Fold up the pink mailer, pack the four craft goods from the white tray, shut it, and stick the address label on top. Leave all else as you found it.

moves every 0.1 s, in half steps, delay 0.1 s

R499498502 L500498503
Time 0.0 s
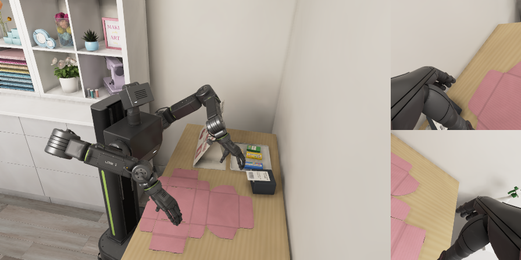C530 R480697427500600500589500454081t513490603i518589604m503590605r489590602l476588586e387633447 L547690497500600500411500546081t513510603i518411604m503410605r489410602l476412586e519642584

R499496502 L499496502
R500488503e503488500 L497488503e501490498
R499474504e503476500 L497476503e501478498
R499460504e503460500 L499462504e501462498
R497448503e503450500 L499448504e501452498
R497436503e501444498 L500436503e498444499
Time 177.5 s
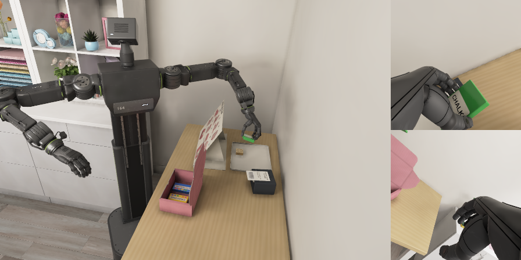C530 R400663444531594487587467464050t513508604i518570605m504571605r490571602l477572591e308619503 L567667521465588468407471521045t513493604i517436605m503435605r489436602l477439592e542614614

L339442429495582493500
L334444432495582493500
L332444433495582493500
L331446435495582493500
Re501502498 L333450436495582493500e525506386
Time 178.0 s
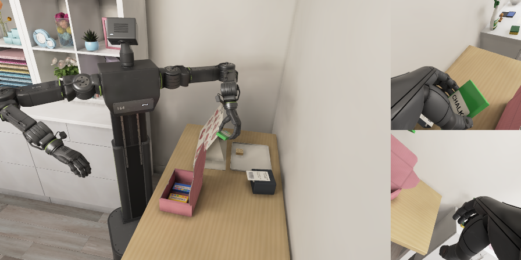C530 R400663444531594487587467464050t513508604i518570605m504571605r490571602l477572591e308619503 L536655507458590487430477567045t513493604i517436605m503435605r489436602l477439592e546616604

L336466442494580495500e519504384
L341484448490576496500e512506391
L350514462484572500500e507512410
L357544476479570506500
L369580489472566510500
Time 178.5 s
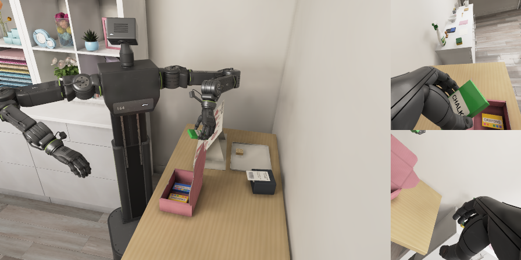C530 R400663444531594487587467464050t513508604i518570605m504571605r490571602l477572591e308619503 L504650495461592505473483595045t513493604i517436605m503435605r489436602l477439592e550617583

L381608502468560515500
L399630515468554515500
L415642527471548509500
L443650538477538499500
L468652549483528486500
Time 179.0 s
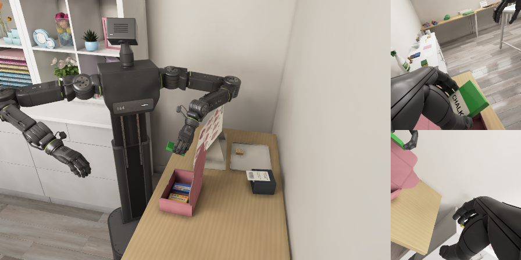C530 R400663444531594487587466464050t513508604i518570605m504571605r490571602l477572591e308619503 L482670495457590505514502599045t513493604i517436605m503435605r489436602l477439592e549627577

L499652562491516471500
L523648574496508459500
L544646581501500450500
L552642580502496446500e489534530
L545632564503494454500e487538518
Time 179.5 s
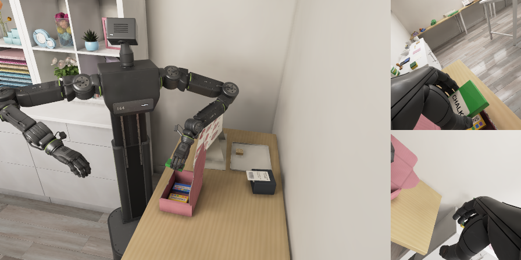C530 R400663444531594487587466464050t513508604i518570605m504571605r490571602l477572591e308619503 L482700506475597503527504596045t513493604i517436605m503435605r489436602l477439592e547637581

L531612543502496467500
L517576523
L508542512
hold
L500504503
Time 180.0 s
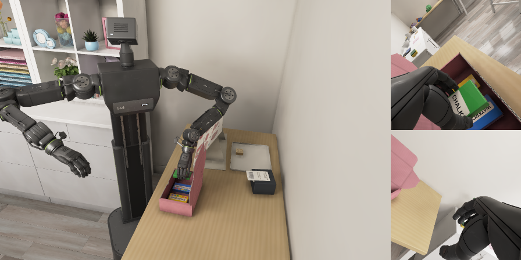C530 R400663444531594487587466464050t513508604i518570605m504571605r490571602l477572591e308619503 L489720514495600504524497597045t513493604i517436605m503435605r489436602l477439592e545643584

hold
hold
L501532498
L503562497
L503582497
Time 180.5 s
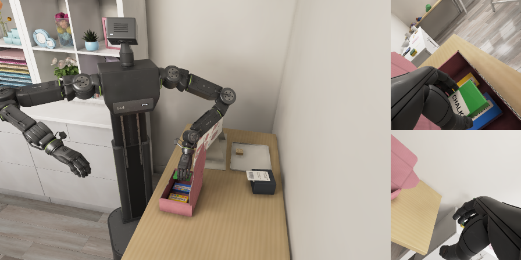C530 R400663444531594487587466464050t513508604i518570605m504571605r490571602l477572591e308619503 L489723514496600504524497597045t513493604i517436605m503435605r489436602l477439592e544644583

L504580498
L503568500
L502554501t500487499i500506499m500503499r500502500
L499534502t500496500i500502500m500501500r500501500
Lt500501500i500499500m500499500r500499500l500499500
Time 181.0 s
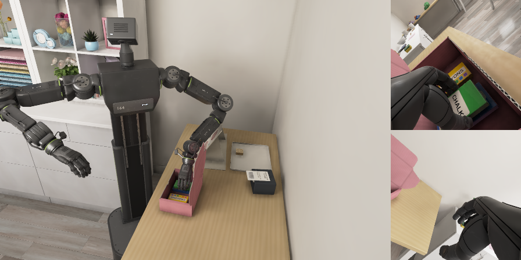C530 R400663444531594487587466464050t513508604i518570605m504571605r490571602l477572591e308619503 L489737513496600504525497597046t513494604i518435605m503435605r489435602l477439592e541652581

Lt500501500i500499500m500499500r500499500l500498500
Lt500502500i500498500m500498500r500498500l500497500
L500500503t500502500i500497500m500497500r500497500l500497500
Lt500505500i500493500m500493500r500492500l500493500
Li500490500m500491500r500490500l500489500
Lt500502500i500492500l500489500
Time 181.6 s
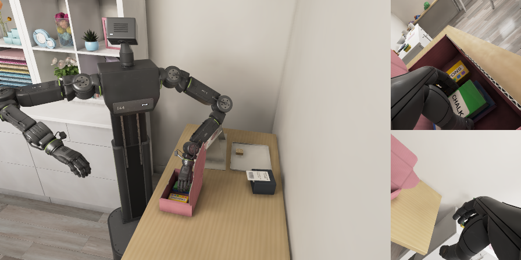C530 R400663444531594487587466464050t513508604i518570605m504571605r490571602l477572591e308619503 L489739513496600504524497597054t513497604i518431605m503431605r489431602l477434592e540653581

Lt500499500
Lm500498500l500497499
Ll500498499
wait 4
L500500503
hold
hold
L502476504
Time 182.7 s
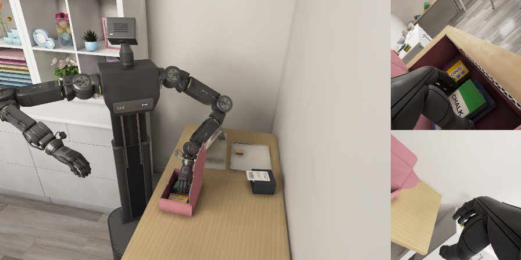C530 R400663444531594487587466464050t513508604i518570605m504571605r490571602l477572591e308619503 L489739514496600504524497597062t513498604i518423605m503424605r489424602l478424591e540653581

L503450505
L505414504
L500386500499500502500t500499500m500501500l499498499
L488366489498500511500i500501500
L474354475499502523500e527430500
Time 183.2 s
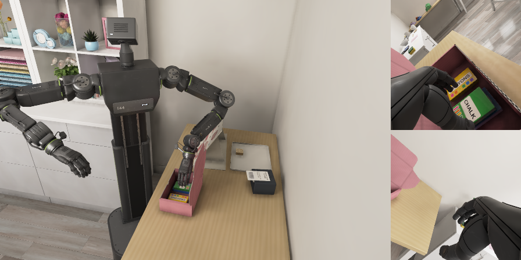C530 R400663444531594487587466464050t513508604i518570605m504571605r490571602l477572591e308619503 L490725514496600503524498597062t513498604i518423605m503424605r489424602l478425592e543648583

L459348459497506537500
L448346444498508548500
L449346437498506551500
L457346436500500548500
L478346443504490541500
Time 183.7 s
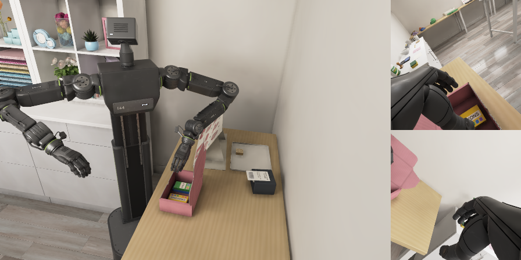C530 R400663444531594487587466464050t513508604i518570605m504571605r490571602l477572591e308619503 L481696504470595503527505596061t513498604i518424605m503424605r489424602l477425592e547636581

L501346453509480529500
L533346465517470514500
L559348475524460503500
L584358486529452494500m500499500
L602372496530446489500e505440512
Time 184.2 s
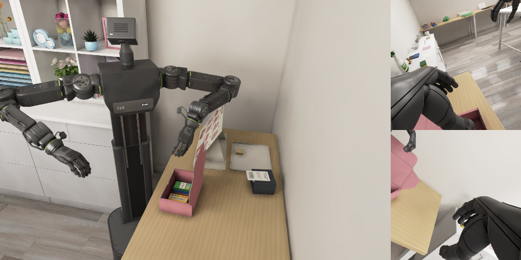C530 R400663444531594487587466464050t513508604i518570605m504571605r490571602l477572591e308619503 L485666495457590505509499600061t513498604i518424605m503424605r489424602l477425592e549626578

L618398510529440491500e503446530
L629426522525434493500
L641460536521430497500
L652490548516426500500
L661520559510422504500
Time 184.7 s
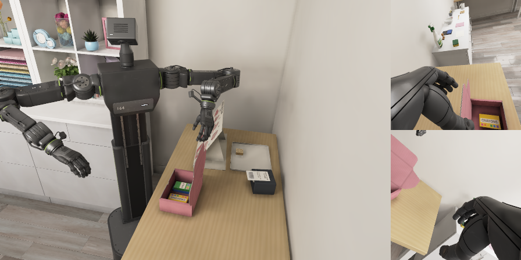C530 R400663444531594487587466464050t513508604i518570605m504571605r490571602l477572591e308619503 L508649498459591503468482593061t513498604i518424605m503424605r489424602l477425592e550617585

L668540567508420507500
L669550571505418507500
L669556574505418507500
L669558574505416507500
L667560577505416507500
